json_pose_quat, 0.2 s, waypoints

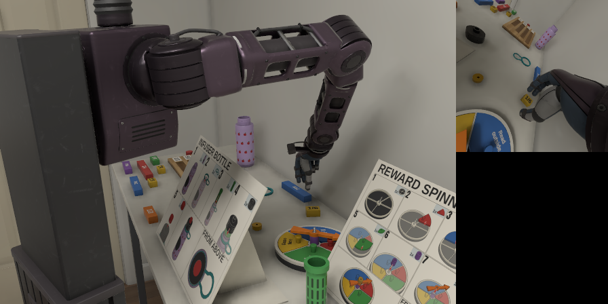R 529 -20 140, 1 3 -100, 51 86 3, 36, tips 12 15 104, 20 63 105, 5 64 105, -8 33 55, -18 32 50. Base. Camera -327 -753 596, 60 74 -31, 76 -65 -5
{"arm": {"position": [0.529, -0.020, 0.140], "rotation": [0.001, 0.266, 0.964, 0.014], "gripper": 0.036, "thumb": [0.012, 0.015, 0.104], "index": [0.020, 0.063, 0.105], "middle": [0.005, 0.064, 0.105], "ring": [-0.008, 0.033, 0.055], "little": [-0.018, 0.032, 0.050]}, "base": [0.000, 0.000, 0.000]}

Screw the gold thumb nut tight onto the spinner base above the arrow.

{"arm": {"position": [0.503, 0.028, 0.120], "rotation": [0.001, 0.131, 0.991, 0.006], "middle": [0.005, 0.063, 0.105], "ring": [-0.008, 0.034, 0.054]}}
